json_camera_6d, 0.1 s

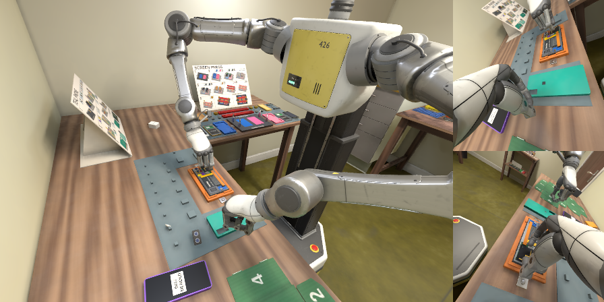R -77 55 820, 5 81 59, 44 51 -74, 15, tips 16 29 122, 18 73 124, 7 47 80, -11 43 71. L 33 210 560, -8 84 53, 86 33 -39, 0, tips 19 -45 122, 20 -58 124, 7 -48 73, -11 -45 65. Base. Camera 528, 7 -84 -54
{"right": {"position": [-0.077, 0.055, 0.820], "rotation": [0.895, -0.298, 0.332, 0.443, 0.507, -0.740], "gripper": 0.015, "thumb": [0.016, 0.029, 0.122], "index": [0.018, 0.073, 0.124], "middle": [0.007, 0.047, 0.080], "ring": [-0.011, 0.043, 0.071]}, "left": {"position": [0.033, 0.210, 0.560], "rotation": [0.504, -0.428, 0.750, 0.860, 0.329, -0.391], "gripper": 0.000, "thumb": [0.019, -0.045, 0.122], "index": [0.020, -0.058, 0.124], "middle": [0.007, -0.048, 0.073], "ring": [-0.011, -0.045, 0.065]}, "base": [0.000, 0.000, 0.000]}

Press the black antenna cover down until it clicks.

{"right": {"position": [-0.079, 0.057, 0.821], "rotation": [0.895, -0.297, 0.332, 0.442, 0.507, -0.740], "gripper": 0.009, "thumb": [0.017, 0.033, 0.122], "index": [0.019, 0.068, 0.124], "middle": [0.007, 0.047, 0.080], "ring": [-0.011, 0.043, 0.071]}, "left": {"position": [0.033, 0.210, 0.560], "rotation": [0.504, -0.428, 0.750, 0.860, 0.329, -0.390], "gripper": 0.000, "thumb": [0.019, -0.047, 0.121], "index": [0.020, -0.057, 0.123], "middle": [0.007, -0.048, 0.073], "ring": [-0.011, -0.045, 0.065]}, "base": [0.000, 0.000, 0.000]}
